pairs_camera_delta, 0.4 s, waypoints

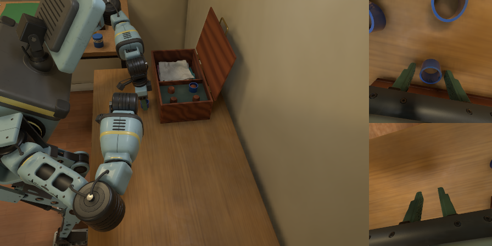R -190 83 1008, -7 67 74, -17 -74 65, 32. L -183 -94 1325, 6 65 76, -16 -74 65, 60. Base. Camera 959, 7 -66 -74

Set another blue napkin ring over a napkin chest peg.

R: position x=+0 y=+0 z=+0 | L: position x=+0 y=+0 z=+0 grip=-8 | base forward=+0 left=+0 turn_left=+0.0
